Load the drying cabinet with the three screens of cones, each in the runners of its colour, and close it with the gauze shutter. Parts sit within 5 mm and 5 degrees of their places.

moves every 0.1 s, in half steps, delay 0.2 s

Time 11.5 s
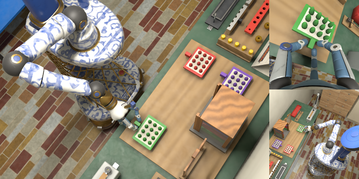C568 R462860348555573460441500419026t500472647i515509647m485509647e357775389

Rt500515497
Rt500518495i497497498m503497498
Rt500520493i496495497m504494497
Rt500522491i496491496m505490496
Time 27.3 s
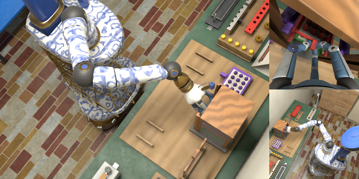C568 R543836355560566455440500420013t500483649i510509648m491509648e424781376

Ri504503500m496503500
Rt500491497i506503500m495504500
Rt500490497m497502500
Rt500491500i502499500m499499500
Rt500496501m499497500
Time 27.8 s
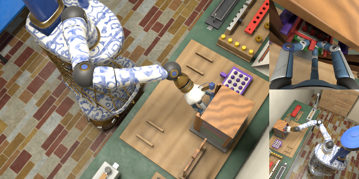C568 R543836355561565454440500420023t500475647i513511647m487511648e424781376

Rt500501501i499498499m499497499
hold
Rt500503500
Ri500499500
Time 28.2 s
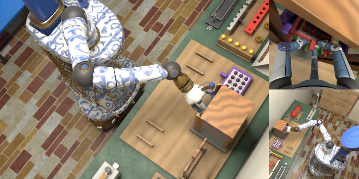C568 R543836355561565454440500420028t500469647i515510647m486510647e424781376

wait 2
R496500496
R492500494
R480498505
R465496521
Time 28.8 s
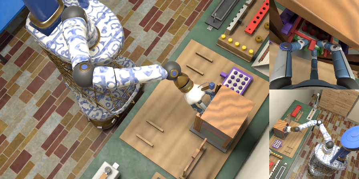C568 R542836355561565454440500420026t500472647i515509647m485509647e423781376

R445496541e455484496
R436498554501500501500e451482497
R458502572505500506500e480482502
R491508585507500510500e521480511
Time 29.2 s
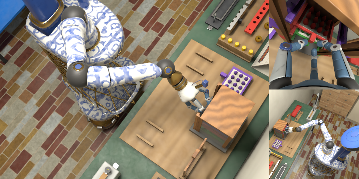C568 R535835359561565454440500420026t500472647i515509647m485509647e417779376

R528514586509500513500e562492516
R552516582512500516500e583500521
R561516580512498516500e592502529
R562518579511498515500e591508533
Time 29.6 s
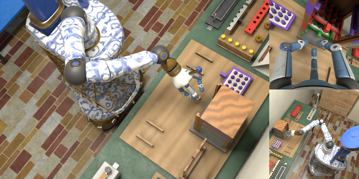C568 R532837375557570457440500420026t500472647i515509647m485509647e419775377

R561520577509500513500e588514536
R558526574509500513500e584522537
R553532568508498509500e575526537
R547534560505500506500e562526535
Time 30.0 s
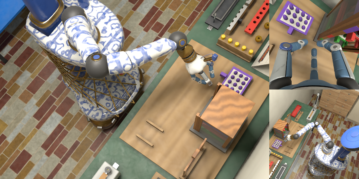C568 R544841393549579463440500420026t500472647i515509647m485509647e439777384

R535526541503500503500
R522518526501500501500
R509510513
R505502506
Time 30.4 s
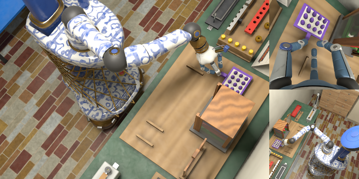C568 R554848405544584467440500420026t500472647i515509647m485509647e453782391

hold
R500500500
R500500500
hold
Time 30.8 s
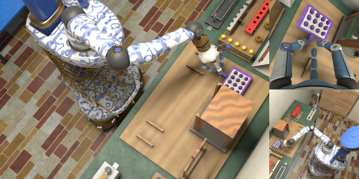C568 R556850407544584467440500420026t500472647i515509647m485509647e455783393

hold
R504514496
R510528493501498501500
R515540489
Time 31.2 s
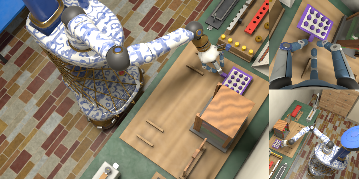C568 R556850407544584467440500420026t500472647i515509647m485509647e455783393

R516544488
R516534491
R510524493
R504510496
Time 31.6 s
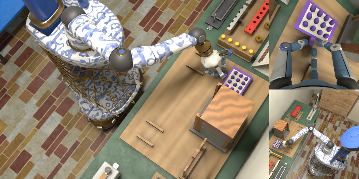C568 R559859405543584468441500419026t500472647i515509647m485509647e457788393

R501502499
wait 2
Rt500510500i496497500m505497500
Rt500508503
Rt500509503
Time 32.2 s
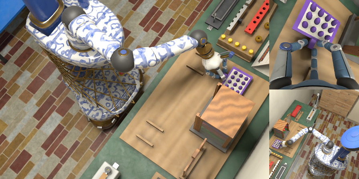C568 R560861404544584468441500419025t500472647i515509647m485509647e458790394

Rt500509502i497498500
Rt500509501i496497499m504497499
Rt500512499i495496498m504495498
Rt500518495i494494497m505492497
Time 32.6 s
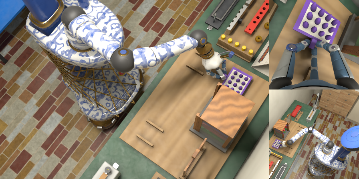C568 R560861404544584468441500419016t500479650i512507647m489508647e458790394

Rt500525489i494492496m505490496
Rt500528486i494489494m505488494
hold
hold
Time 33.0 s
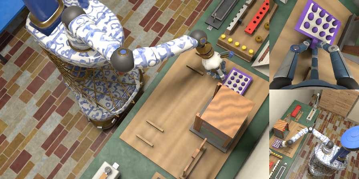C568 R560861404544584468441500419014t500483652i510509648m490509648e458790394

Rt500512493i501492499m501493499
R500496500t500514492i502488498m501489498
R500478500t500516491i501486498m502485497e499498499
R497454503t500522488i500485497m503484496
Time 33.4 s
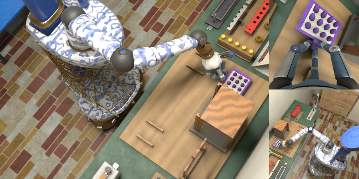C568 R560861404544584468441500419014t500484651i510511647m489510647e458790394

R481434509t500527485i499484496m504483495
R461420520499502499500i497484495m504483494
R438430533497502497500
R421444544e455450484
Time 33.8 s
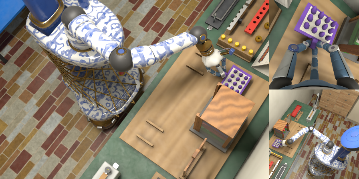C568 R559852405544584468441500419013t500482650i511508647m490508647e456786393

R412450544497502500500e450452484
R408452536497504500500e447450487
R408452510
R412452479499502499500
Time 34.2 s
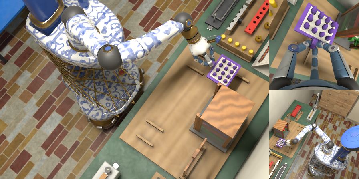C568 R543839413545583466440500420013t500482650i511508647m490508647e447774390

R421456445e405472471
R432462424e403486470
R441466413500500503500e406496473
R447468408e409500478
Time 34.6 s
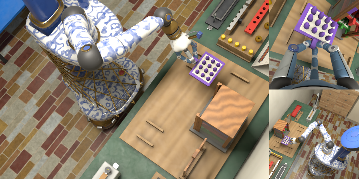C568 R525828409546581464439500421013t500482650i511508647m490508647e429765385

R455474408e419506483
R465482412e435512486
R477490431
R489494456
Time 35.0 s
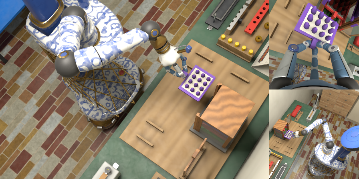C568 R514822390546582465439500420013t500482650i511508647m490508647e410765380

R495498477
R498500489
hold
hold
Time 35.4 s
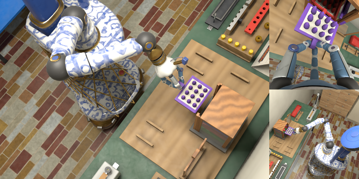C568 R511820379545582465439499420013t500482650i511508647m490508647e403767379

hold
hold
hold
R504500496497500494500
R509500492495498489500
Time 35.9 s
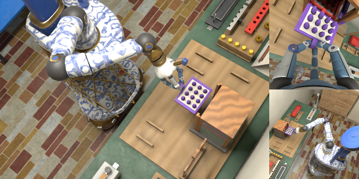C568 R511821379545582465439499421013t500482650i511508647m490508647e403767379

R518500484495496489500
R526500478496496493500
R532500476499498496500e519516494
R535500473e527516494
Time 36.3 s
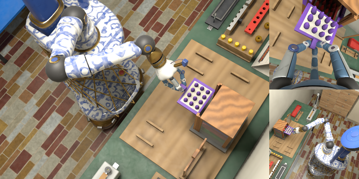C568 R514821376551578463441501420013t500482650i511508647m490508647e402768378

R545500466e537514496
R552498462499500499500e544514497
R554500461e544514500
R548498463e542514501
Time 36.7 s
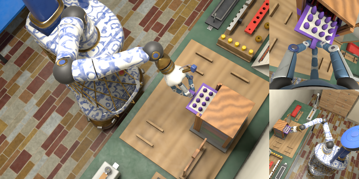C568 R524821369552578464441501419013t500482650i511508647m490508647e411772377

R536498472
R526498481
R513498491
hold
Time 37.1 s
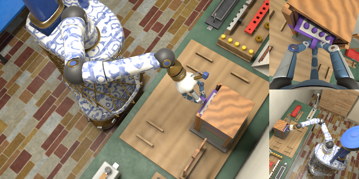C568 R532821363551578464441501419013t500482650i511508647m490508647e417774377

hold
R499498499499500499500
R500500500t500495499i502501500m496502500
Rt500491498i504502500m493504500
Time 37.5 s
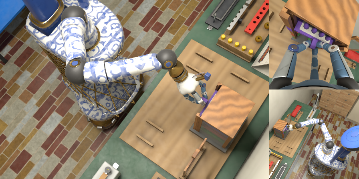C568 R533821362552577463441501419013t500482650i511508648m490508647e419775377

Rt500491497i505503500m493504499
Rt500492497i505503500m493504500
Rt500489499i501500500m499500500
Rt500495500m501498500
